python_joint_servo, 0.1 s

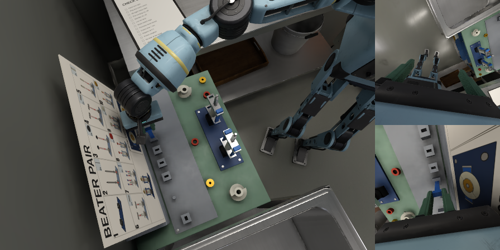R joints 82 65 -88 39 99 -73 -68, 434 -698 898, 3 2 -100, 65 -76 1, 21. L joints 118 0 -71 85 -74 110 -90, 360 -61 1255, 0 0 -100, 0 -100 0, 110. Torso joints 502. Base. Camera 623 -480 1629, -31 -13 -94, -34 94 -1
right.servo_j([1.428, 1.134, -1.535, 0.681, 1.731, -1.266, -1.193])
right.gripper.move(0.021)
left.servo_j([2.065, 0.001, -1.235, 1.479, -1.289, 1.923, -1.565])
left.gripper.move(0.110)
torso.move(0.502)
base.move(0.000, 0.000, 0.000)

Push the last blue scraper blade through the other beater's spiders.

right.servo_j([1.437, 1.142, -1.534, 0.694, 1.725, -1.274, -1.185])
right.gripper.move(0.000)
